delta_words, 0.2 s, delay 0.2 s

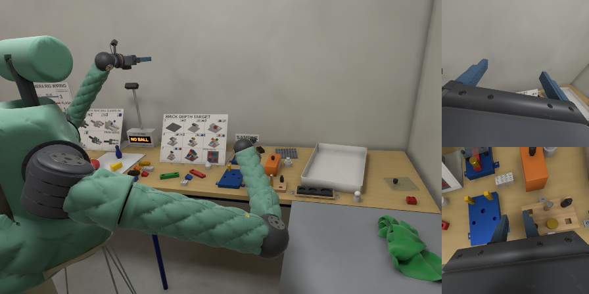R 94 659 1283, 19 75 63, 96 0 -29, 31. L -423 139 1580, 62 7 78, 78 2 -62, 110. Base. Camera 767, -3 39 92, 100 9 0

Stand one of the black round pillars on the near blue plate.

R right 26 down 15 near 45 tipaway 0 open 3 L right 0 tipaway 0 B500500500
